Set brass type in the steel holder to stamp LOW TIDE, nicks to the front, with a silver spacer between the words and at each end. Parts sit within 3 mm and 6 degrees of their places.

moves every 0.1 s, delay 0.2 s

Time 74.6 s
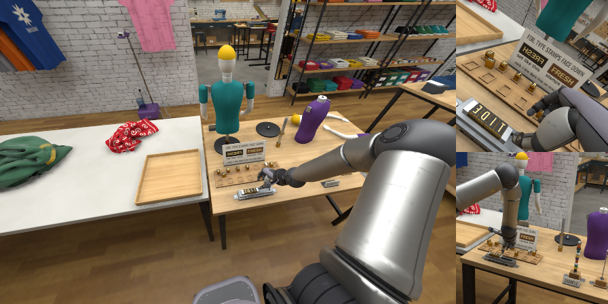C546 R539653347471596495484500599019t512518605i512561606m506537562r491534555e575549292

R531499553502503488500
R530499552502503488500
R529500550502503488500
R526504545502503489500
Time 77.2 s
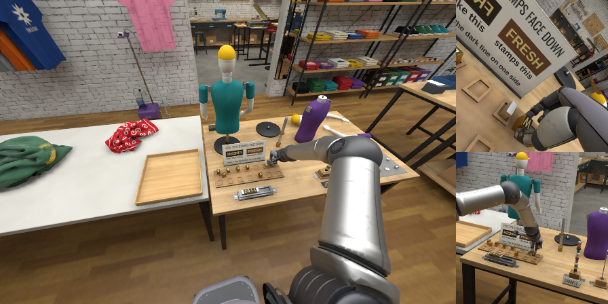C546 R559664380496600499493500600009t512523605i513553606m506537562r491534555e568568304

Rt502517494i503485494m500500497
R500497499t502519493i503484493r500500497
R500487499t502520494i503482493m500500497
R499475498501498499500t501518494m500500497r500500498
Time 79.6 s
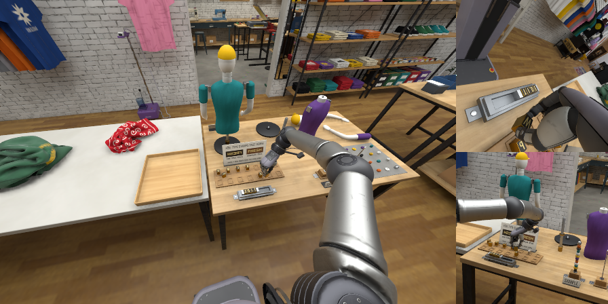C546 R544652353502600498425500434007t512525604i513552606m506538552r491536547e571582304

R489502480500454500500
R490503480500455500500
R490505481500458500500
R491507483500463500500
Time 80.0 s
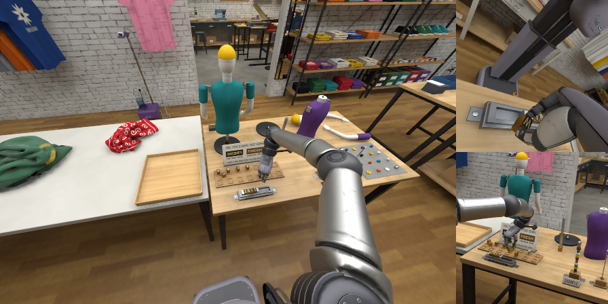C546 R541652345503600499476500403007t512525604i513552606m506538552r491536547e567581306

R493511487500471500500
R495513490500479500500
R497510494
R498505496500495500500
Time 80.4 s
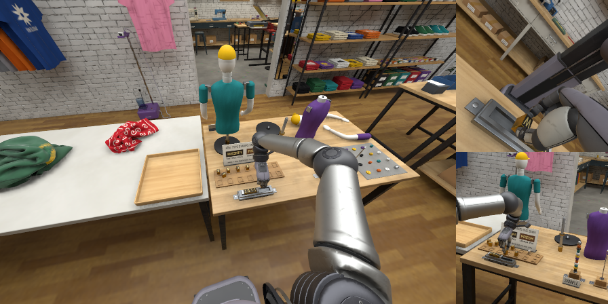C546 R538655341503600500511500401007t512525604i513552606m506538552r491536547e564580307

hold
hold
hold
hold
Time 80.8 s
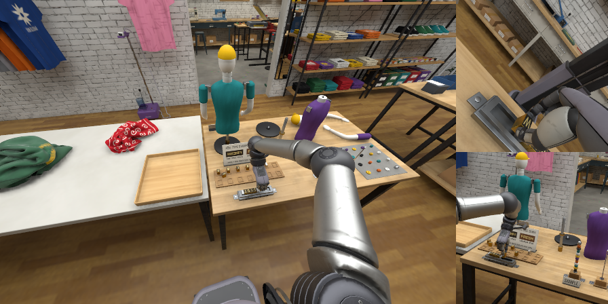C546 R538658340503600500518500402007t512525604i513552606m506538552r491536547e564580308

R499501500500501499500
R499503500
R498505499
R498505499
R498506499
R498506499
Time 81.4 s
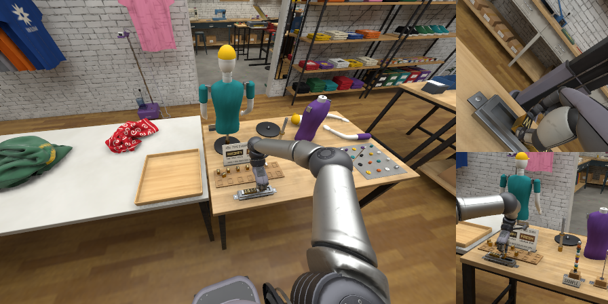C546 R538659340504600500517499401007t512525604i513552606m506538552r491536547e563581308

R498505498
R498505498
R498504499t503517495r500501500
R498504499
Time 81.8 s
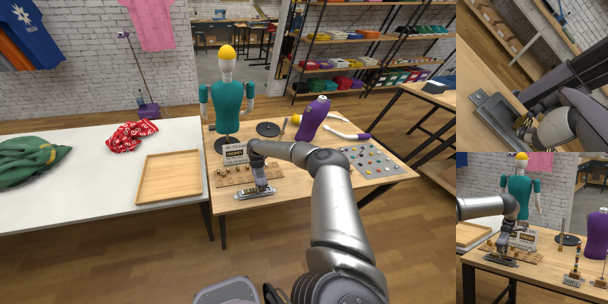C546 R537661340504600500517499401007t512525604i513552606m506538552r491536547e562582308

hold
hold
hold
Rt501509497i502490497
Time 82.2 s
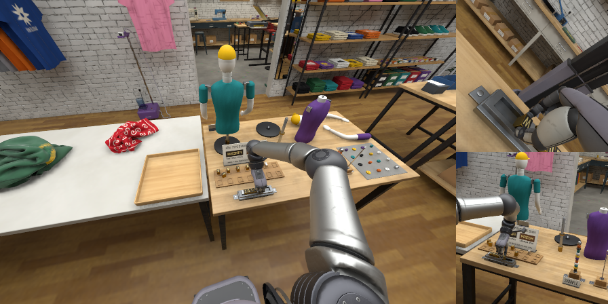C546 R537662340504600500517499401007t513525605i513552606m506538552r491537547e561583309

Rt500501500i500501500
Rt500499500i500502500
Rt500498500i499503500
Rt500497500i499504500
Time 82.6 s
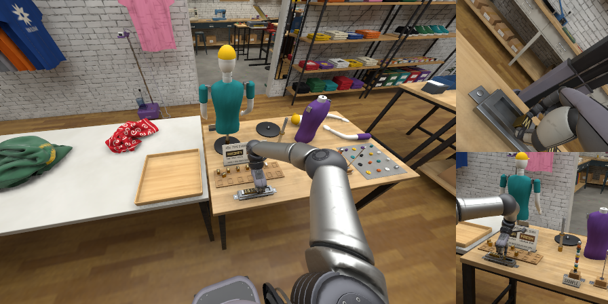C546 R537662340504600500517499401010t513523605i513553606m506538552r491537547e562583309

Rt500493500i500508500m500500502r500499502
Rt500495500m500497504r500499504
Rt499497500i500504500m500498506r500499504
Rm499499506r500499505
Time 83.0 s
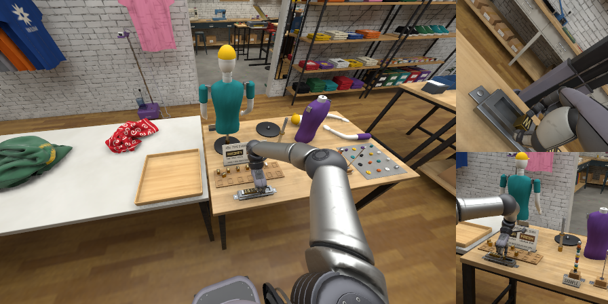C546 R537663340504600500517499401018t513518605i513560606m506537554r491536548e561583309

Ri500499500m499500505r500499504
R499493499t500501500m499501504r500499504e503499500
R499482499m500500502e507494497
R495474502500508499500
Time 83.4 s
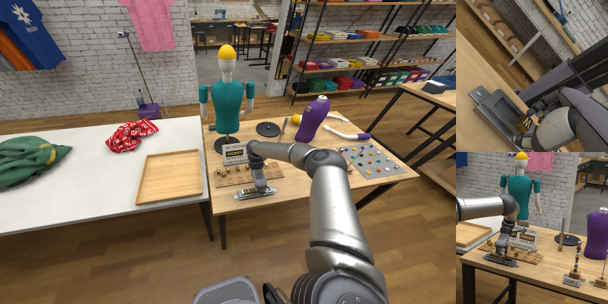C546 R537662340504600500517499401018t512518605i513561606m505536561r492534554e562583308

R488473506500521497500m500501501
R481478510500533496500m500501501
R476486513500540496500
R475492514500543496500
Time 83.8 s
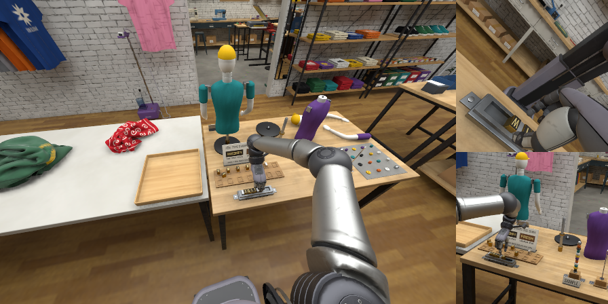C546 R534654342506600499498499400018t513518605i513561606m505536562r492534555e562580308

R475497513499544496500
R475498513498545496500
R475499513498545496500
R475499514497545497500e503506500
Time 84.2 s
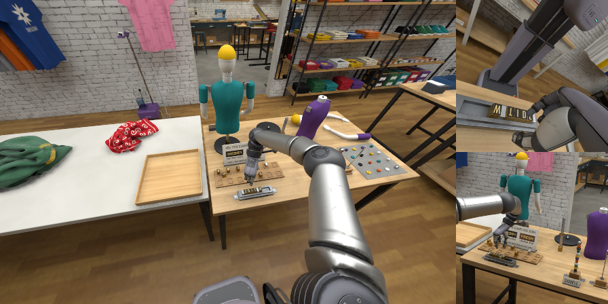C546 R526652346509599494449499414018t513518605i513561606m505537562r492534555e559581309

R476499514497544497500e506504497
R476499514497544498500e509503497
R477499514497544498500
R476499514496545499500
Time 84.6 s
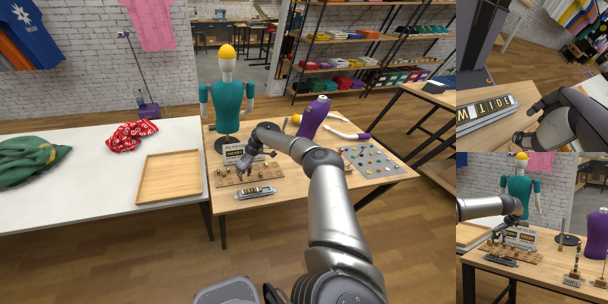C546 R516652352507599485410500457018t513518605i513561606m505537562r492534555e560583309

R477499513496545499500
R477499513496545500500
R477499513496545501500
R477499513496544501500
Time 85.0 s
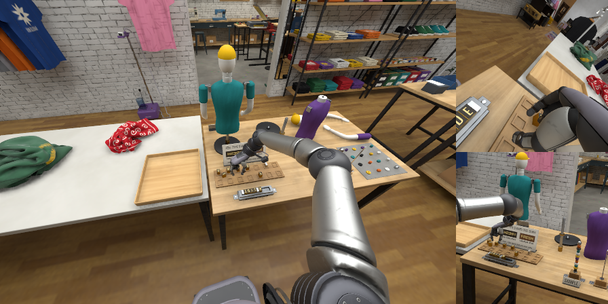C546 R510652356500598479400500501018t513518605i513561606m505537562r492534555e564581307

R477499513496544502500
R477499513496545502500
R476500512497545503500
R476500512497545503500
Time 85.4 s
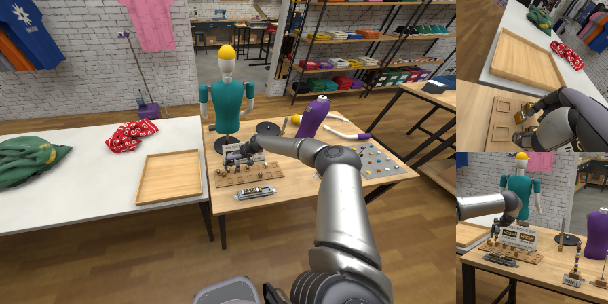C546 R500652361485596477418500557018t513518605i513561606m505537562r492534555e565576307

R476501512498544503500
R478503512498542503500
R481506511499539503500
R486510509500532503500
